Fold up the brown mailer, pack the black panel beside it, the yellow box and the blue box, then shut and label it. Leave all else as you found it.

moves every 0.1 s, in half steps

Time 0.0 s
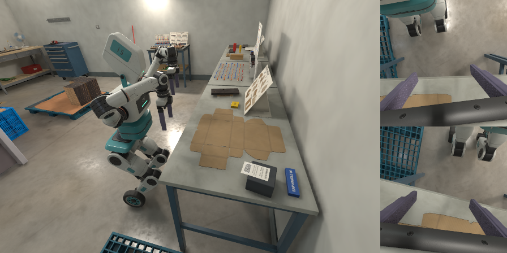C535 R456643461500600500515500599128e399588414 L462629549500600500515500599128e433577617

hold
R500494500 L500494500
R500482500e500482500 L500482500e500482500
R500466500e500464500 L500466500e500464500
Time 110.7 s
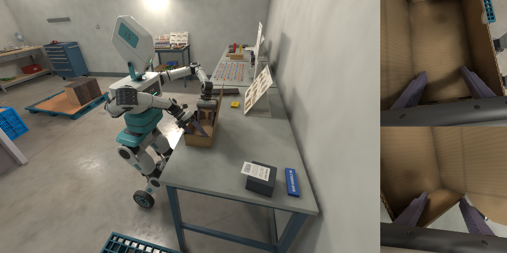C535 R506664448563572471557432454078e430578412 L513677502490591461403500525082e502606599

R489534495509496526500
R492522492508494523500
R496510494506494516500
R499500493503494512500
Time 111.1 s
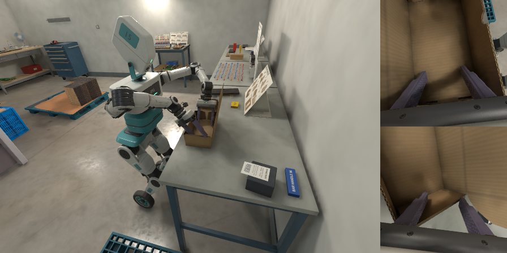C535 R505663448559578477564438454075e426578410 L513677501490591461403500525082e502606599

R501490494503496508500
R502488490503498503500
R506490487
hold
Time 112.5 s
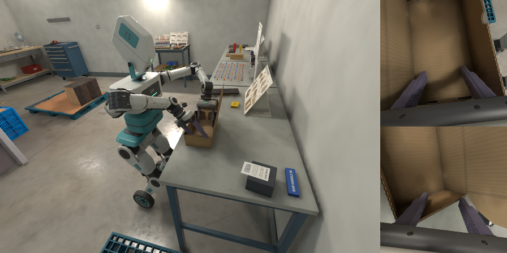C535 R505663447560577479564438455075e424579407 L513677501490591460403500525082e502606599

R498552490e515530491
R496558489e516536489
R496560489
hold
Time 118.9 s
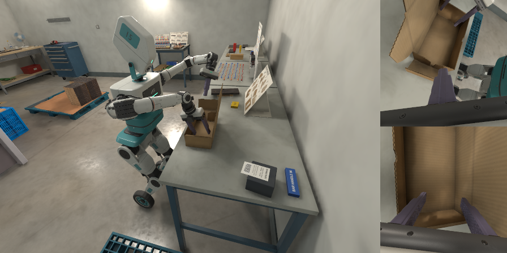C535 R506663459532594511589473464084e427587405 L515634531476582448412459476000e487598624

R497510507518490514500 L506500527497472523500e483510525
R495510507518490514500 L508506527497472523500e480510526
R495510507518488514500 L509510526497472523500
R497508507519488512500 L509516524497474523500
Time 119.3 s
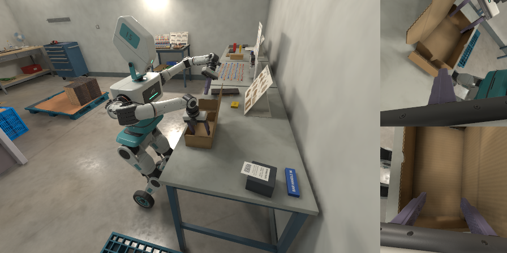C535 R505664461520594526595488470084e429594403 L517634537474576440428444460000e483601630

R495510507518490514500 L512522523497474523500
R495520507514492513500 L514530519497472523500
R497532507509494508500 L513534516497472523500
R498540504506496502500 L513536516497472523500
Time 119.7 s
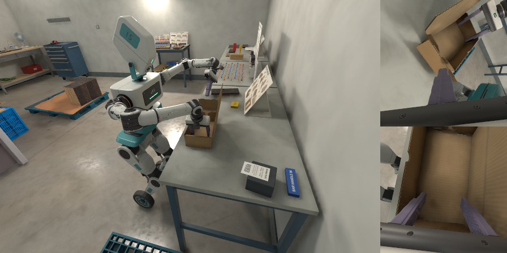C535 R504669462509592538597500475084e431600403 L520640542475570433449431448000e479606634

R500542500 L513536515497472523500
R500536500e506506502 L511534509499472523500
R500526500e504502502 L510532507498474521500
R500520500 L508532506497476518500
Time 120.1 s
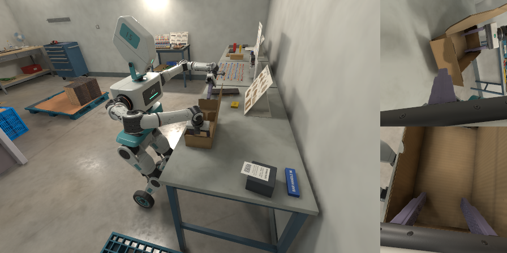C535 R505676463509592538597500476084e432603403 L522648544478564426474423441000e476609638

R500518500 L508536501497480516500
R500520500 L507548490500490509500
R500528500 L506556481
R500536500 L502556475500500500500
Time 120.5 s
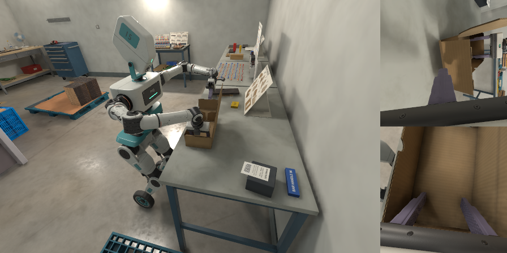C535 R505677463510592539597500476084e432603403 L523658542480562424485421440000e476612638

R498544499 L500550474
L501532483
L503512493
hold
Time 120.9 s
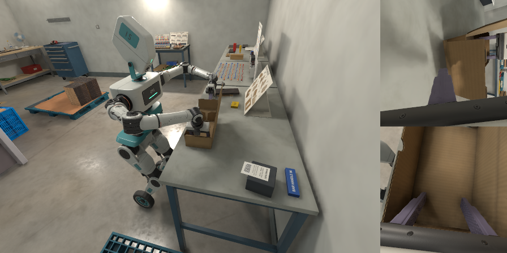C535 R505677463510591539597500476084e432604403 L523664539481562424485421440000e478613636

hold
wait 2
L504498502
hold
hold
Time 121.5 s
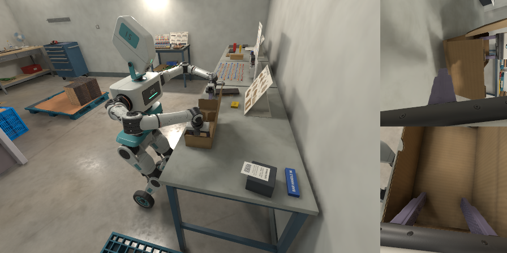C535 R505677463510591539597500476084e432604403 L523664539481562424485421440000e478613636

R500544500
hold
L502502494
R495544496 L499498482
R492544494 L495494467
L490488458503498499500e508488492
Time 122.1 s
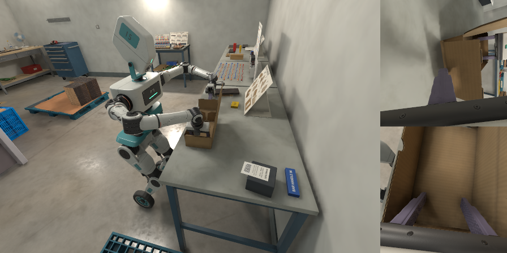C535 R505677463510591540597500476084e432604403 L522663536480562424485421440000e479613636

R492546494 L488484458502498496500e508482491
L487482455502500494500e508488492
L484482452501500494500e508488491
L482486451499502493500e508490492
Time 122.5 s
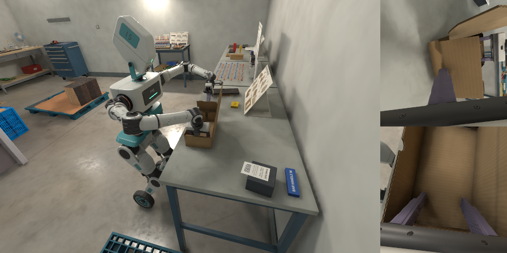C535 R505677463510591540597500476084e431604403 L519658526484563424482422439000e481609634

L483490453494502493500
L490496467495500496500
hold
hold
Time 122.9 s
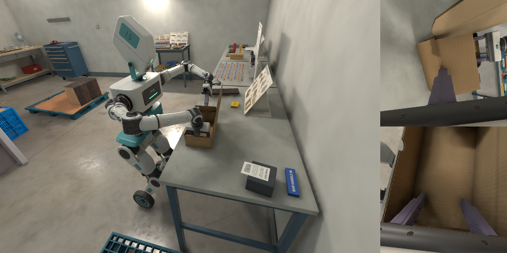C535 R505677463510591540597500476084e431604402 L516656520486562423478422441000e482609633

L503502499
L503502499499500502540
L503502499500500500540
L503502497500500500540
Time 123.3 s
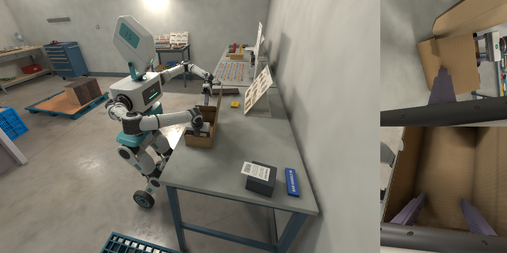C535 R505677463510591540597500476084e431604402 L516656520486561422479422442000e482609633

L502502496500500500540
L503502497500500500540
L503502497500500500540
L503502497499500502540
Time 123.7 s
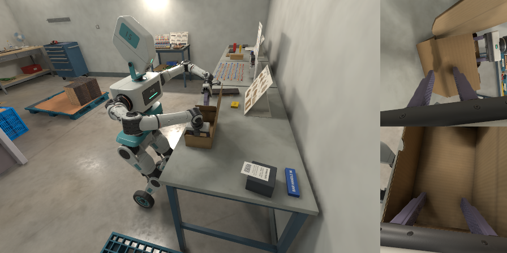C535 R505677463510591540597500476084e431604402 L516656520487561422478422442052e482609633

hold
L503504497502500501500
hold
L502502496503500499500
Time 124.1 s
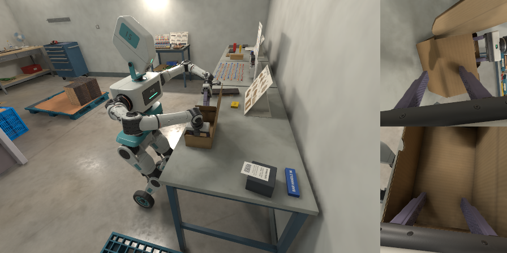C535 R505677463510591540597500476084e431604402 L516656520486561422479422442074e482609633

L496502479510498491500
L489502460521498483500
L490502458527500479500
L496504470528502480500
